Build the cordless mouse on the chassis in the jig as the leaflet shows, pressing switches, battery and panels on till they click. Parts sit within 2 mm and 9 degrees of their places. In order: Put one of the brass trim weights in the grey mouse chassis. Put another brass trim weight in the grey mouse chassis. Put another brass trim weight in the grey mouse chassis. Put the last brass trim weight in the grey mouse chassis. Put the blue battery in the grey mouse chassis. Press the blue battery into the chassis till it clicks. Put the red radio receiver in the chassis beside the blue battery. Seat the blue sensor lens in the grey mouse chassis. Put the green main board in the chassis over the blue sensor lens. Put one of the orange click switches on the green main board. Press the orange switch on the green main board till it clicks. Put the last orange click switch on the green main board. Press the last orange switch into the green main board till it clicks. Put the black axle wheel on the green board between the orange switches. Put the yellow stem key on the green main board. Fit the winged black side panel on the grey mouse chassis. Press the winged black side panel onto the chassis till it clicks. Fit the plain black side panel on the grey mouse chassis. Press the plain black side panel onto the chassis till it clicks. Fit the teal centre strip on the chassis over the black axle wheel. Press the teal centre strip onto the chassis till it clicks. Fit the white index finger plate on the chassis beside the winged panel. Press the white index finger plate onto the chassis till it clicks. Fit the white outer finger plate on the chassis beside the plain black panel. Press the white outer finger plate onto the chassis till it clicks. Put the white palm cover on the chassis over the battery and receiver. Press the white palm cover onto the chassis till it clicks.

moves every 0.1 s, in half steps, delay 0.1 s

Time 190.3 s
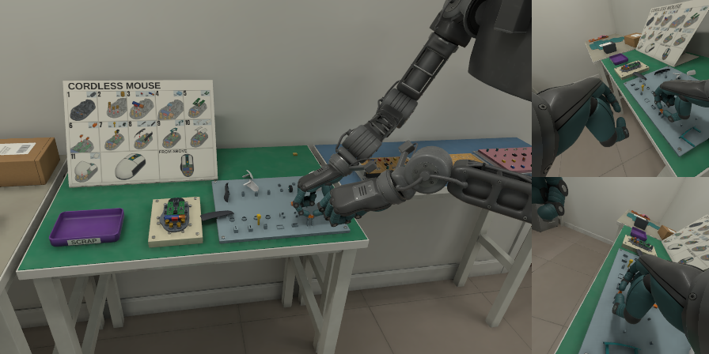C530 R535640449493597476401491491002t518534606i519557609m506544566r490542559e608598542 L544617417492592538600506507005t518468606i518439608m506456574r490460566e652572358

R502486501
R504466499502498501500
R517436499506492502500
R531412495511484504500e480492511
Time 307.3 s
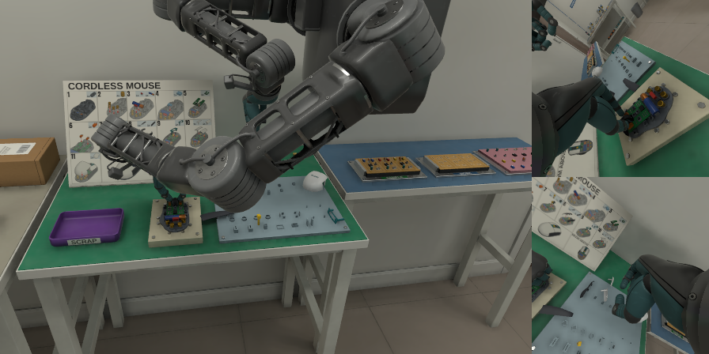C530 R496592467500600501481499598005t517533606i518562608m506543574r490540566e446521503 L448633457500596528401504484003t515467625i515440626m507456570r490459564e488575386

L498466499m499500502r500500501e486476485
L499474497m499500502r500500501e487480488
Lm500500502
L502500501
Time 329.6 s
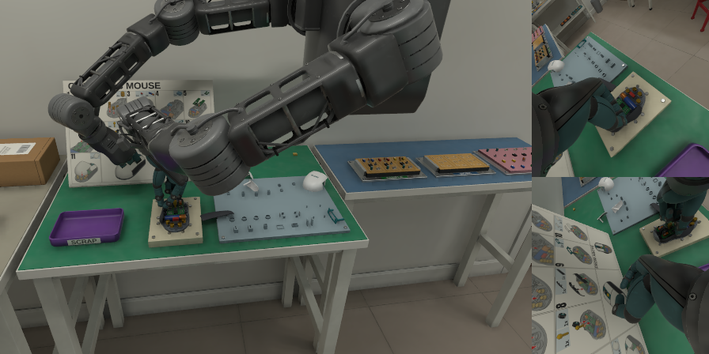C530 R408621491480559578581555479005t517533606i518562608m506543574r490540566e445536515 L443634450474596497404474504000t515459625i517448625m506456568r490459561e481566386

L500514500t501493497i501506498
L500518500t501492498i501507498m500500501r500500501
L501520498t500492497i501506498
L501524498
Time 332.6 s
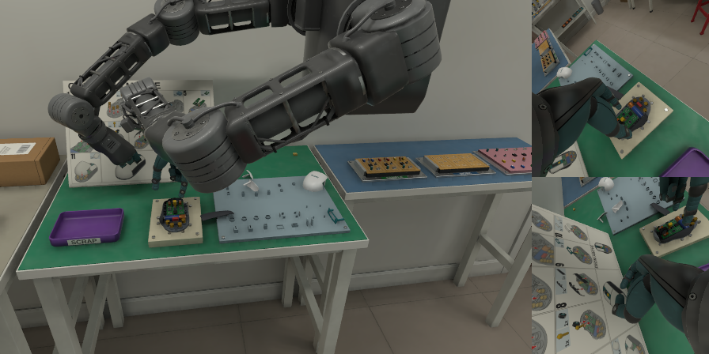C530 R408621491480559578581555479005t517533606i518562608m506543574r490540566e445536515 L446622450473596498404473504040t514489627i514412628m506456574r490460566e480562381

hold
hold
hold
hold
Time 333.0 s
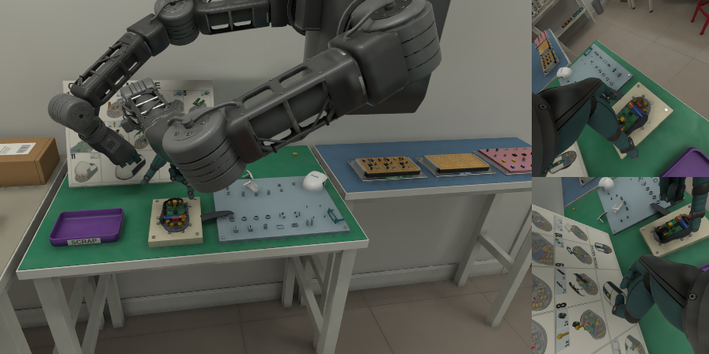C530 R408621491480559578581555479005t517533606i518562608m506543574r490540566e445536515 L446623450473596498404473504071t515512623i515395624m506456574r490460566e480562381

Rt500498503i499503505
Rt500488512i497515514
Rt500472518i497532517
Rt500461514i498537510
Rt499467505i500529501
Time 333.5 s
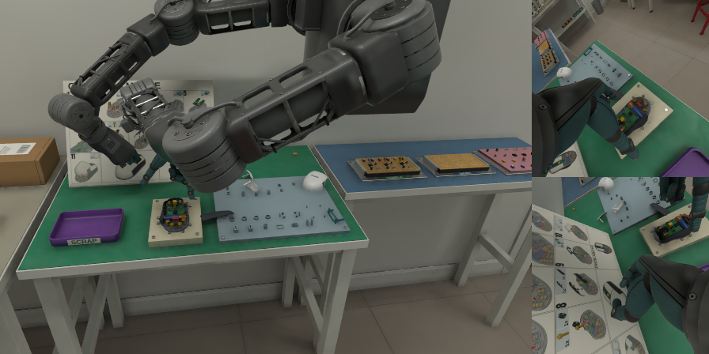C530 R408621491480559578581555479024t518522618i515578622m506543574r490540566e445536515 L446623450473596498404473504072t515512623i515394624m506456574r490460566e480562381

Rt498480499
Rt498492498
Ri500501500
hold
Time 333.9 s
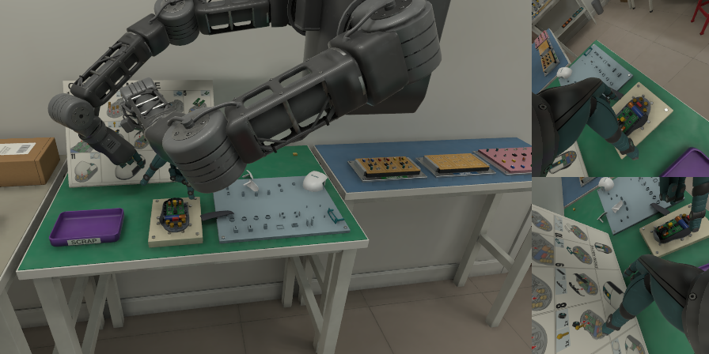C530 R408621491480559578581555479070t516489623i515606623m506543574r490540566e445536515 L446623450473596498404473504072t515512623i515394624m506456574r490460566e480562381

hold
hold
R498500499497502501500t500501500i500498500 L500500500500502500500t500497501i500503501
R488498492491512508500t500512501i500488502 L502500501499510497500t500484501i500516500
R476494482482524515500t500514501i500488501 L506498500495520494500i500516499
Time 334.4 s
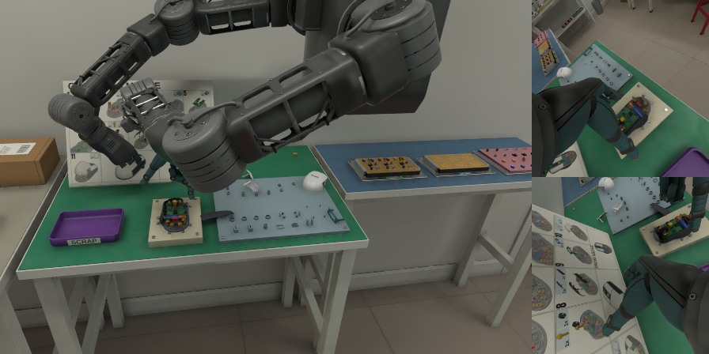C530 R408621491480560578580555478072t515488623i515605624m506543574r490540566e445536515 L446623450473596498404473505071t516512623i515395624m506456574r490460566e480562381

R464490474474536521500t500515501i500484501 L518498504494530492500t500487499i500514496e486476512
R459490472469544524500t500513500i500487500 L530498503495538490500t500492494i501514483e484472510
R455490469469550526500t500514500i500486500 L544500506495542490500t500489487i501512485e487476508
R457490470471554524500t500514500i500487500 L555504505495542490500t500490484i501510488e487476506
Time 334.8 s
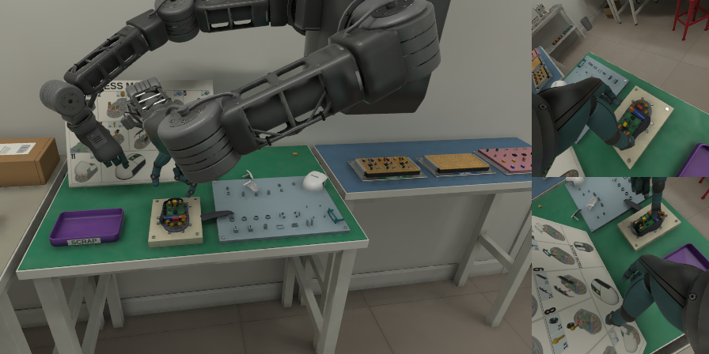C530 R403620486488569571565560453046t516505624i515588625m506543574r490540566e445534519 L450622450478597500405478524043t516495623i515416620m506456574r490460566e478558384

R460490468472554521500t500512500i500488500 L563508507497540491500t500490487i501509496e489480507
R457490470475556519500t500510500i500488500 L565510506497540491500t501489493i501506499
R459492470477558518500t500508500i500488500 L567514509497540491500t501490498i500505500
R462492473481558515500t500509500i500489500 L568520509499542491500t500499500i500502500
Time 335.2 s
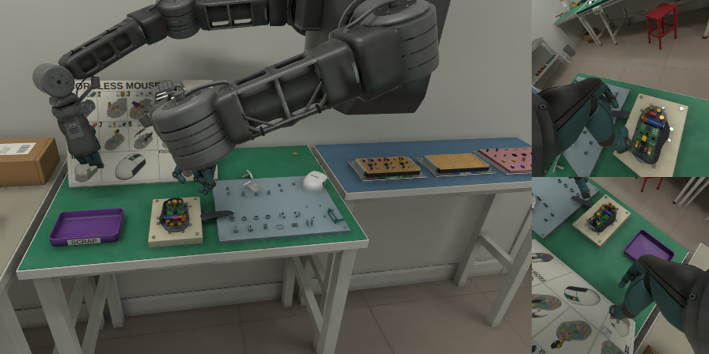C530 R394619479502581559531556423023t515520624i515573625m506543574r490540566e444534523 L462624452484599503415485551024t516481607i517429607m506456574r490460566e476555385

R469494478484548512500t500510500i500493500e499496510 L562530509499542491500t500499499i501506498m500500498r500500498
R476496484487536506500t500509500i500495500 L556536507499542491500t500501500i500502500m500501500r500501500
R486498491494520505500t499504500i500497500 L546546508501542492500t501496500
Rt500501500i500499500 L535552509502540492500t500498499i500501500m500500501r500500501
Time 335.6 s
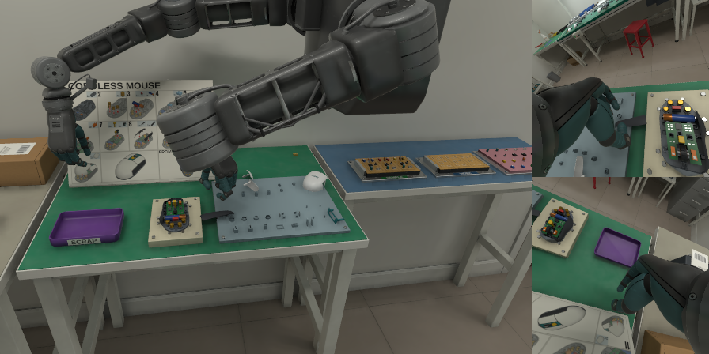C530 R389618475513587548501549413009t515529625i516563625m506543574r490540566e444534525 L474628453490599505430490571018t516478606i517433607m506456573r490459565e477558388

Rt500506498i501493498m500500499 L519550506502532494500t500492497i501507497m500500498r500499498
Rt500501500i500499500m501500500 L507540504501524496500t500499499i500501499m500499500r500499500
Rt501507498i501493498m500500499r500500499 L501524503501514498500t500500501i499497501m500500501
Rt501512496i502489496m500500497r500500497 Li499495502
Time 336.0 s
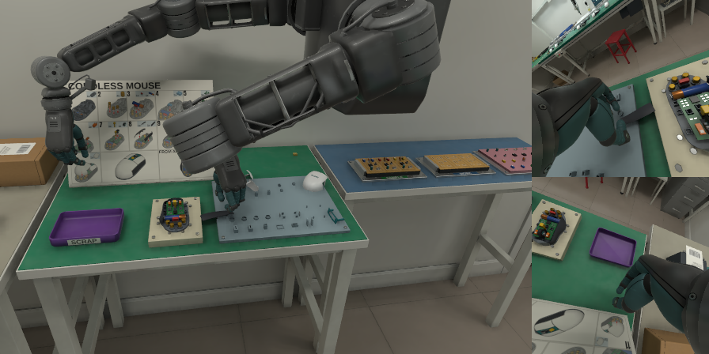C530 R388618474514587546495547412000t515535624i516557624m506543574r490540566e444534525 L480639455497600508452491587010t517472605i518437606m506457573r490459565e478561392

Rt500499501i500502501m500500501r500500501
Rt499495502
Rm500500502
L498504499
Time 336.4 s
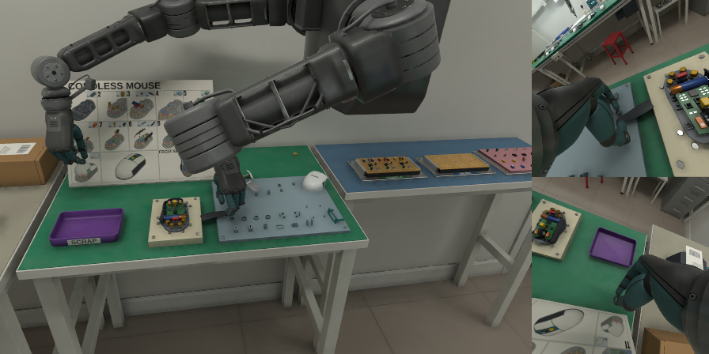C530 R388618474514587546495547412000t515537624i516557625m507543574r490540566e444534525 L480640455497600508454491588014t517474606i517432607m506457574r490459566e478561393

L495512496504500501500
L492522498
L494526498
L497520501
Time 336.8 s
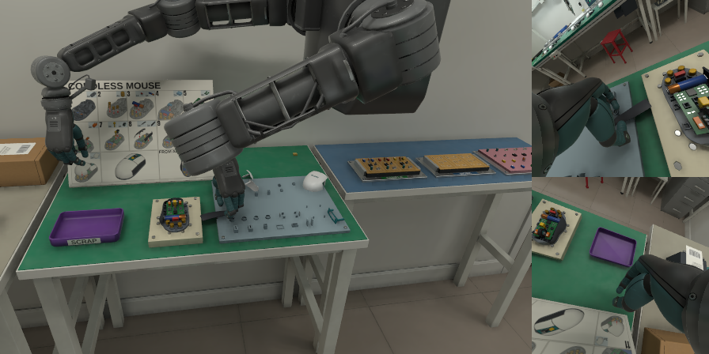C530 R388618474514587546495547412003t515534625i516559626m506543574r490540566e444534525 L479642455497599510454490588014t517474607i517432607m506457574r490459566e478562392

L499510502
hold
hold
hold
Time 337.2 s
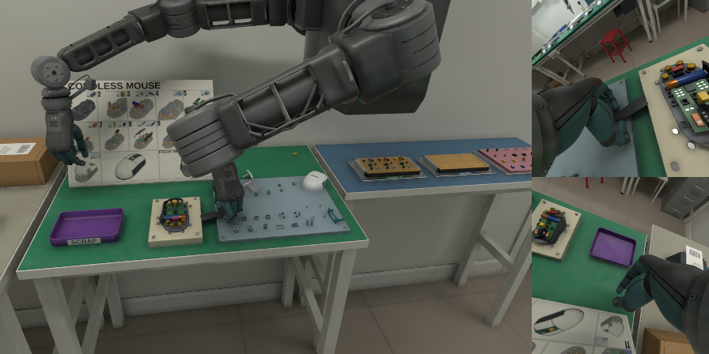C530 R388618474514587546495547412003t515534625i516559626m506543574r490540566e444534525 L479645455497599510454490588014t517474607i517432607m506457574r490459566e479563393

Lt501495500i501505500
hold
hold
Li500505500
Lt500499500i500505500
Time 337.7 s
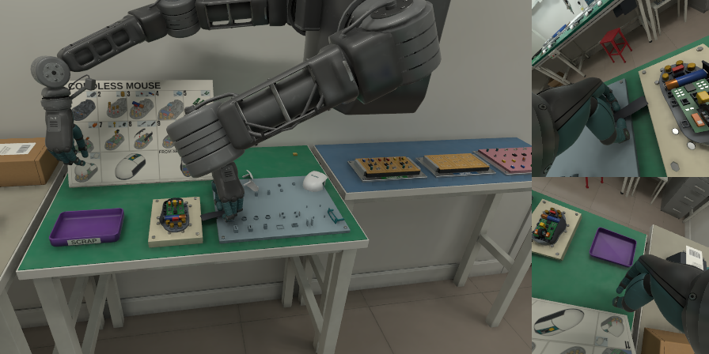C530 R388618474514587546495547412003t515534625i516559626m506543574r490540566e444534525 L479645455497599510454490588008t518470607i518437608m506457574r490459566e479563393

Lt499503500
Lt500501499i500501499m500500499
Lt500500499m500500497r500500498
Lt500497499i500501499r500500497
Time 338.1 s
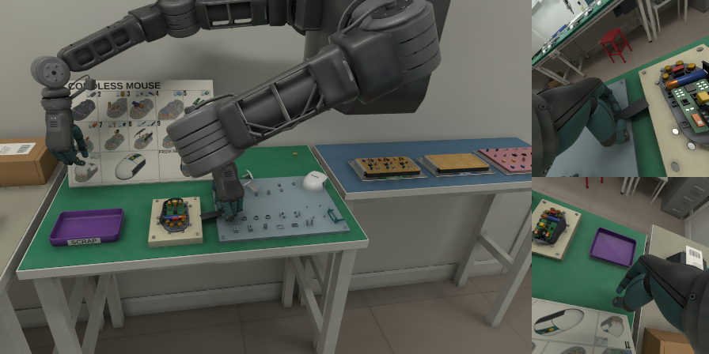C530 R388618474514587546495547412003t515534625i516559626m506543574r490540566e444534525 L479645455497599510454490588008t517471606i518440607m506457574r490459566e479563393

Lm500500497
Lm500500498r500500498
Li500502500m500500498r500500498
hold
R501496498498498499500
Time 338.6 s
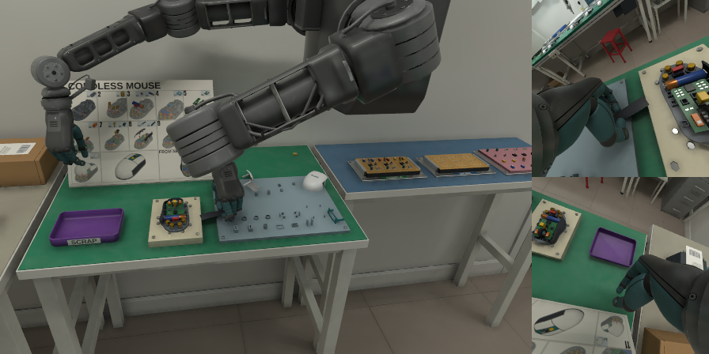C530 R388618474514587546495547412003t515534625i516559626m506543574r490540566e444534525 L479645455497599510454490588006t517469606i518440608m506457570r490459562e479563393

R502484492494490494500 L503488499
R507472485487480488500 L501472496501498504500
R518460476483468482500 L498448493508486519500
R531454470479462479500 L494432494518474537500
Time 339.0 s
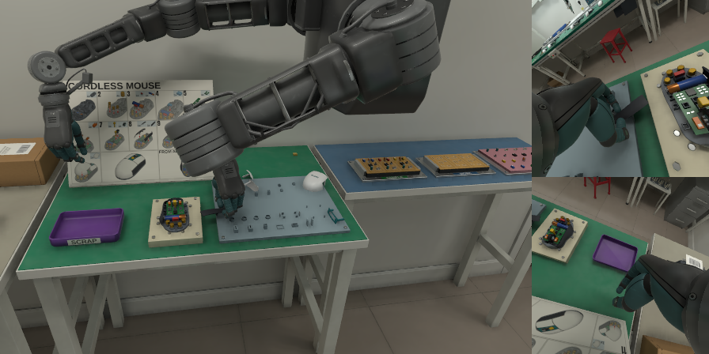C530 R388615472515589543503543410003t515534625i516559626m506543574r490540566e444534525 L479642455496599510454489588005t517469606i518441608m507457570r490459561e478562392

R545454464478458478500 L483430495523468545500
R556458463478458478500 L471438497527468546500
R565464466479458481500e499494504 L458450501530470545500
R572468466479458481500 L448460504534470546500t500498500i500502499
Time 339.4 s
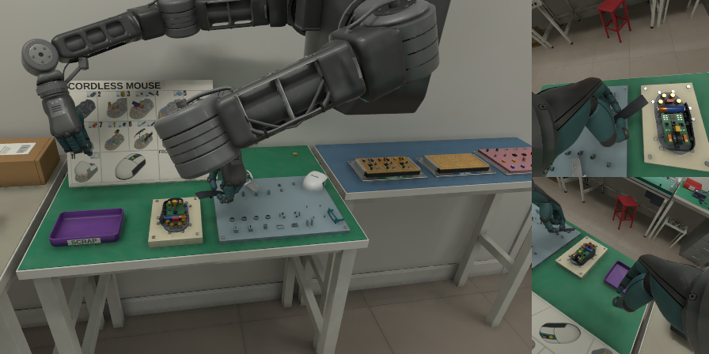C530 R398605465517593533537524410003t515534625i516559626m506543574r490540566e444534523 L474627454461590521444459572005t517469606i518441608m507457570r490459561e478556381

R576474465476458482500 L439472506536472545500
R578480466476458484500 L433478506537474543500
R579488469476458484500 L429484507539478542500
R576494472475458486500e501512503 L425488510541480542500
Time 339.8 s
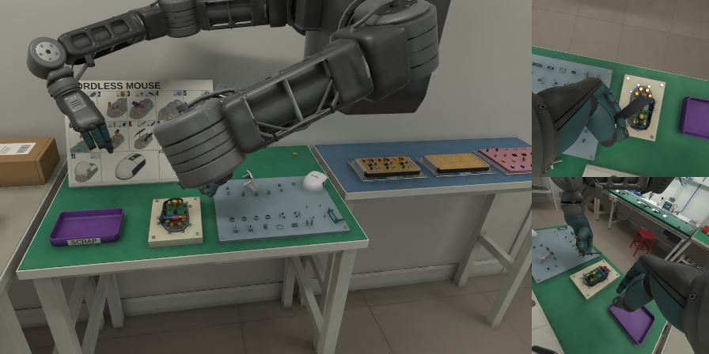C530 R412601458520595524561507421003t515534625i516559626m506543574r490540566e445535526 L462621455434570529448431550004t517468607i518441607m507457570r490459561e480554371

R571500474475458486500 L428494509543482543500
R564506478476456488500 L430496509545484542500
R555516484476456490500 L434498508546488540500
R543520489475458492500 L441498506546492540500
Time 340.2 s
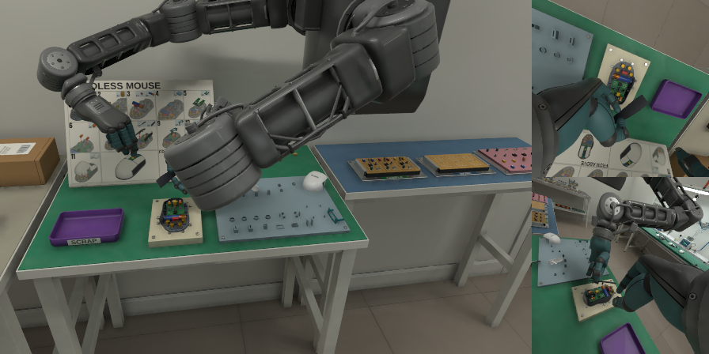C530 R428601452523596512584486447003t515534625i516559626m506543574r490540566e445538525 L444618458412533535471406516004t517468607i518441607m507457570r490459561e485557364

R528522496479466493500 L456498505538494533500
R515518499485474495500 L472498504528496526500
R506512500490486497500 L485500501516500516500
L494502500
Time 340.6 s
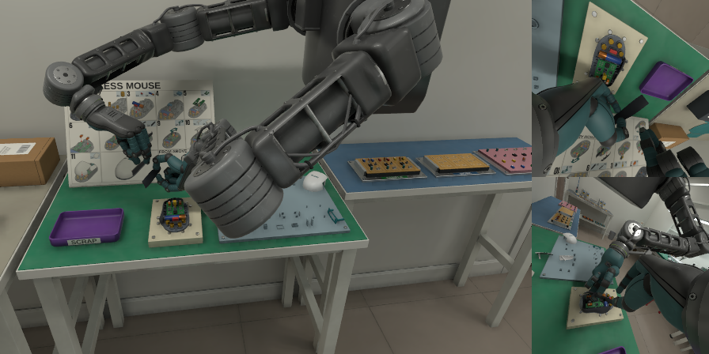C530 R433604451526597504592477469003t515534625i516559626m506543574r490540566e446543523 L435616458407505535491401492004t517468607i518441607m507457570r490459561e492564359

R497500501500500500500
R500500500
R500500500
R500502500501498498500
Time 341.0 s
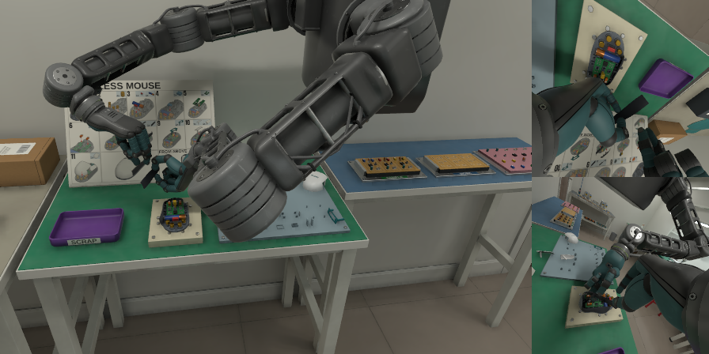C530 R433605451526597504592476470003t515534625i516559626m506543574r490540566e446544522 L435616458407503536493401490004t517468607i518441607m507457570r490459561e493565358

R497504501498498493500
R494508498496494486500
R492512498497490478500
R492512498497490476500
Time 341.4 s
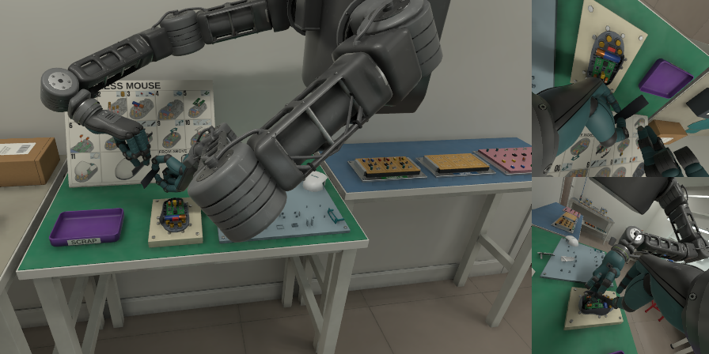C530 R432606451532595503591470473003t515534625i516559626m506543574r490540566e447545520 L435616458407503536493401490004t517468607i518441607m507457570r490459561e493565358

R494508498498492480500
R497504501497496489500
hold
hold
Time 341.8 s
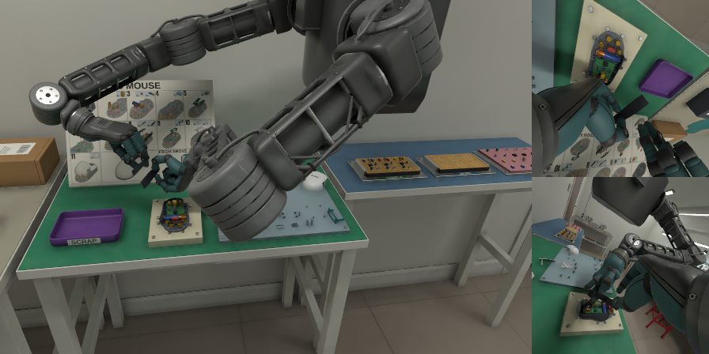C530 R432607450543590503588459478003t515534625i516559626m506543574r490540566e449549509 L435616458407504536493401491004t517468607i518441607m507457570r490459561e493565358

hold
hold
R502508501
R504516499503502499500
R511526499
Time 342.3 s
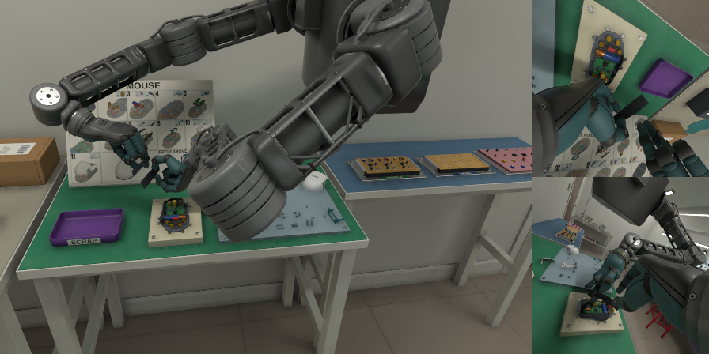C530 R432608451543590503588458478003t515534625i516559626m506543574r490540566e449549509 L435616458407504536493401490004t517468607i518441607m507457570r490459561e493565358

R513528500e503510499
R512526502501500498500e503506499
R508520502
R504512499
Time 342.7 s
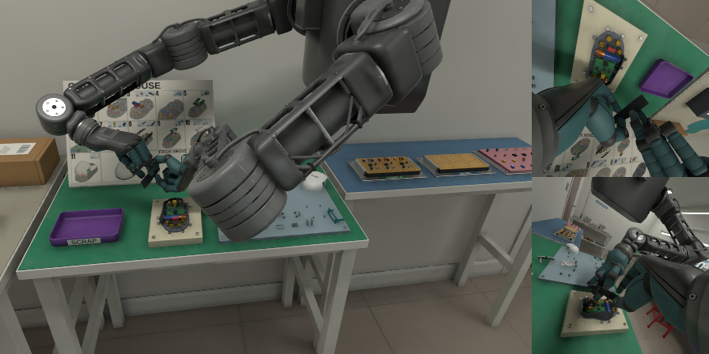C530 R435613451545589504587457477003t515534625i516559626m506543574r490540566e450551509 L435616458407504536493401490004t517468607i518441607m507457570r490459561e493565358

hold
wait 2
Rt500506500i500494500
hold
Rt500506500i500494500
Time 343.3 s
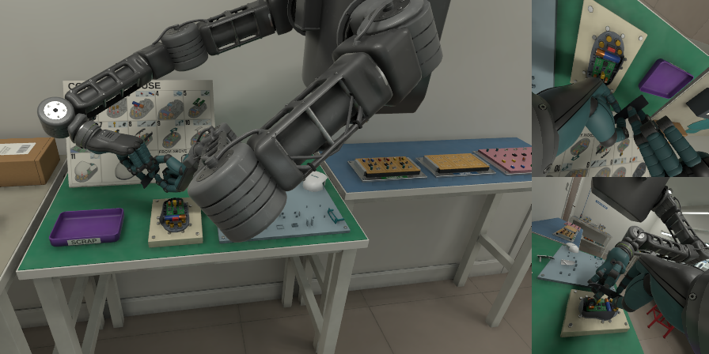C530 R435614451545589504587457477002t515535625i516559626m506543574r490540566e450552508 L435616458407504536493401490004t517468607i518441607m507457570r490459561e493565358

Rt500506499i501495499
Rt501504498i501495498m500500499r500500499
Ri501494498m500500497r500500497
hold
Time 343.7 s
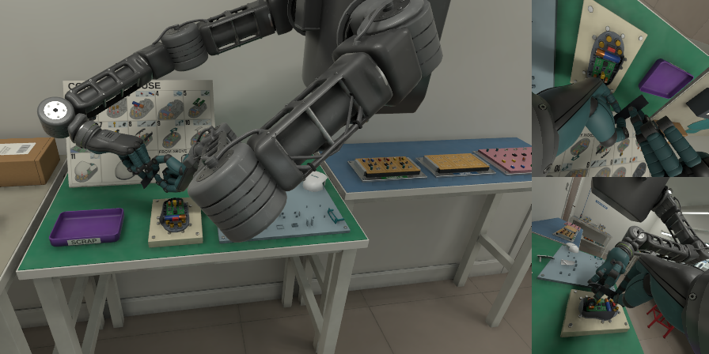C530 R435614451545589504587457477000t515540625i516554626m506543574r490540566e450552508 L435616458407504536493401490004t517468607i518441607m507457570r490459561e493565358

Rt500504499m500500497r500500497
Ri501496499m500500497r500500497
Li500501500
Lt500499500
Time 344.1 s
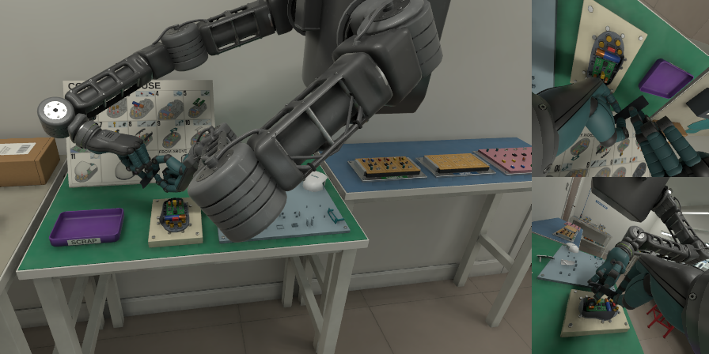C530 R435614451545589504587457477000t515539624i516553626m506544570r490540563e450552508 L435616458407504536493401491004t517468607i518441607m507457570r490459561e493565358

Lt500501500i500499500
Lt500504501i500497500
Lt500506501i500495500
Lt500505500i499493500m500500502r500500502
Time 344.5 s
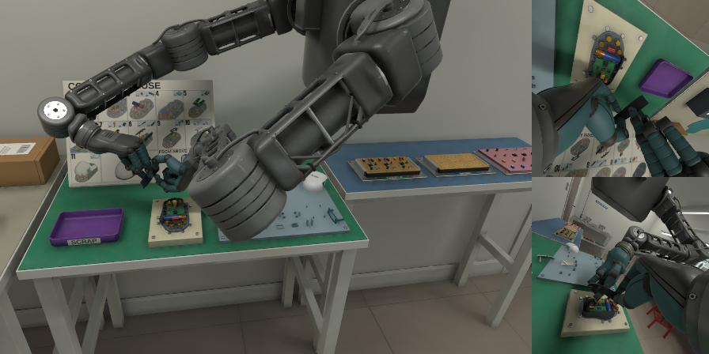C530 R435614451545589504587457477000t515539624i517553626m506544569r490540561e450552508 L435616458407504536493401491006t517469607i518440608m507457570r490459561e493565358

Lt500502499m500500503r500500503
Lm500500504r500500504
L503500499
L510498495
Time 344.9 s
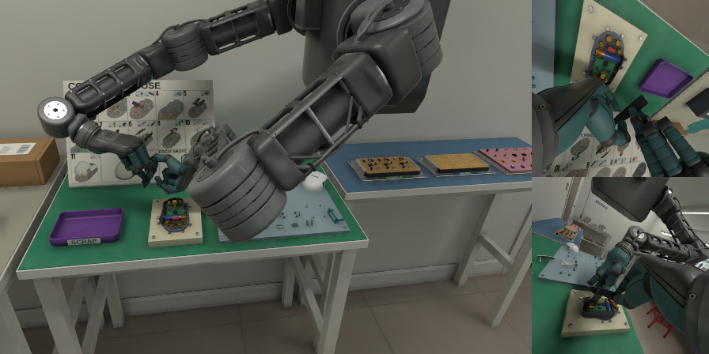C530 R435614451545589504587457477000t515539624i517553626m506544569r490540561e450552508 L435616458407504536493401490014t517474607i517433608m506457572r490459564e493565358

L521498492
L538498487
L545500483
L533500488
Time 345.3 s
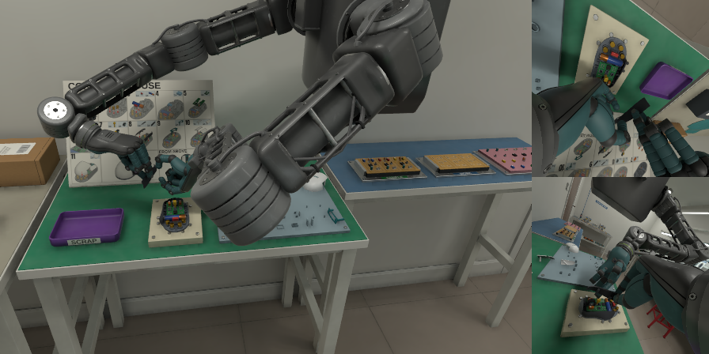C530 R435614451545589504587457477000t515539624i517553626m506544569r490540561e450552508 L438616457407503536493401491014t517474607i517433608m506457574r490459566e495565356

hold
Lm500500501
hold
hold
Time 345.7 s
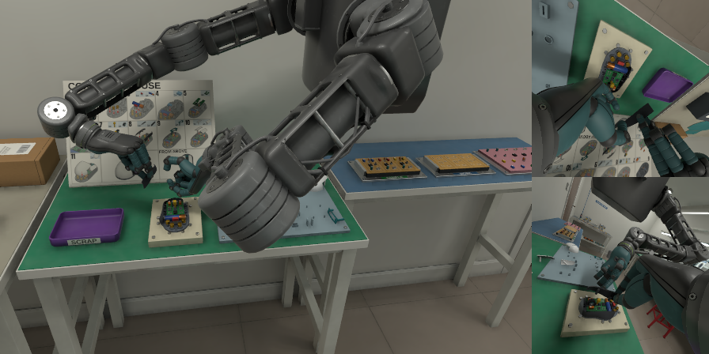C530 R435614451545589504587457477000t515539624i517553626m506544569r490540561e450552508 L443616455407504536493401491014t517474607i517433608m506457574r490459566e497566354

L501500504511496491500
R504500501499498502500 L503502511524492483500
R521502500495490503500t502504499m500500499r500501499 L506506527536486474500
R542506499492478506500 L511510543543484472500
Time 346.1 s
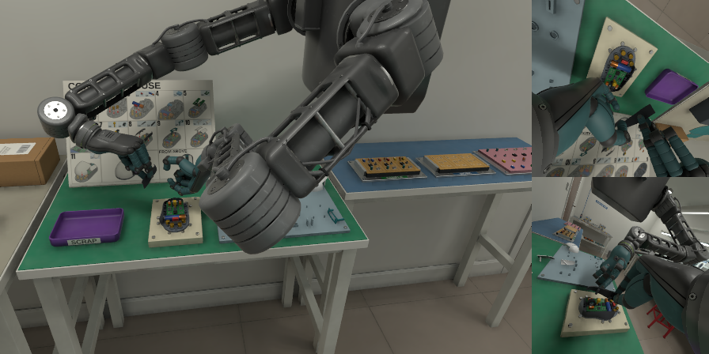C530 R435614451544590504588458477000t515539624i517553626m506544569r490540561e450552509 L443616456406506534487402483014t517474607i517433608m506457574r490459566e498566354

R568518497489462507500 L515514564547482471500
R585532496486452510500 L519520573547480471500
R588554494484448510500e506514495 L522522583546478473500
R575570496487452508500e510518480 L521522584545478477500
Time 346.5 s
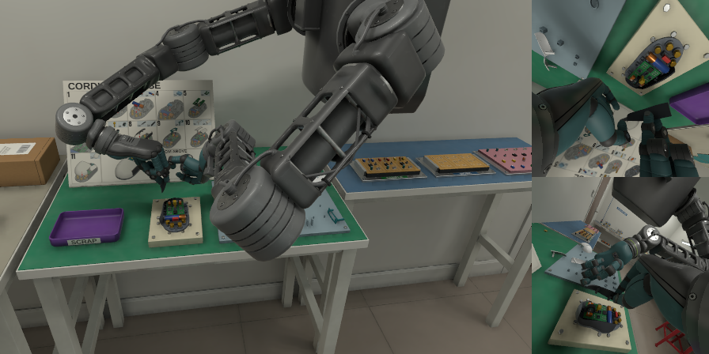C530 R447617450538592506592461501000t516539624i517553626m506544568r490541560e450553513 L446619467405516525473417452014t517474607i517433608m506457575r490459566e501575360

R547572498492468506500 L517518573538480481500
R524560497495484503500 L513514552527486488500
R506534500 L505508529514492494500
L501502511
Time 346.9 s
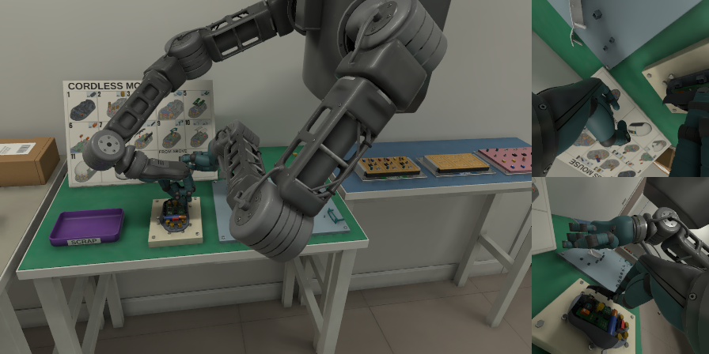C530 R458631450533594508590466526000t516539624i517553626m506544568r490541560e452557509 L449623481404524517471437428014t517474607i517433608m506457575r490459566e506586371

R498502499
hold
hold
R500500500503504497500
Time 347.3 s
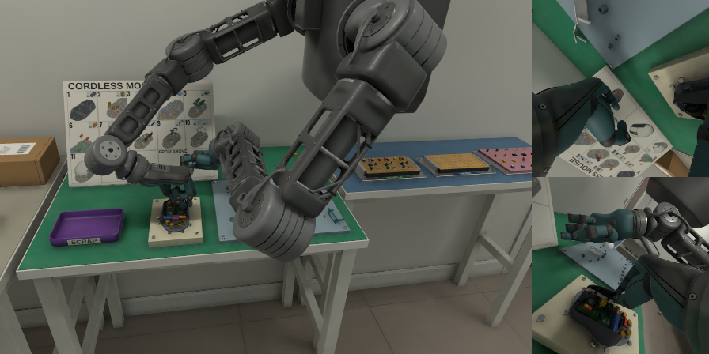C530 R458632450533594508590466526000t516539624i517553626m506544568r490541560e453558508 L449624482404524516472439426014t517474607i517433608m506457575r490459566e507587372

R498504499506510489500
R497506497506510487500
R499504497504506493500
R501502498
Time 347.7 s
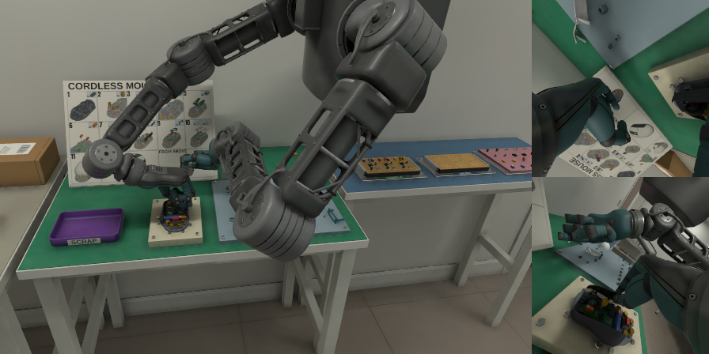C530 R458633450537592509590462521000t516539624i517553626m506544568r490541560e454560506 L449624482404524516472439426014t517474607i517433608m506457575r490459566e507587372

R500504500
R500508500
R500510500
R500510500
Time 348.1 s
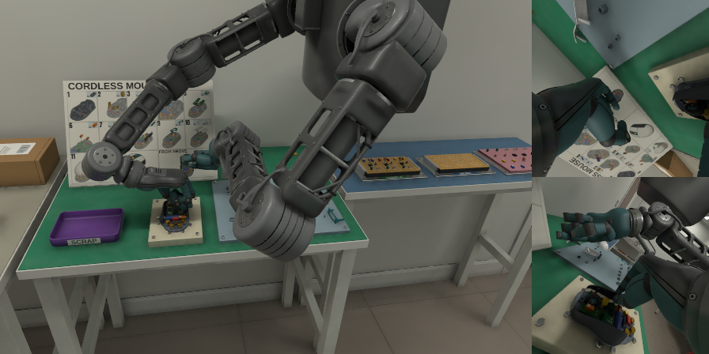C530 R458634450539592510590460520000t516539624i517553626m506544568r490541560e455561505 L449624482404524516472439426014t517474607i517433608m506457575r490459566e507587372

R500508500
R500506500
hold
R499500502
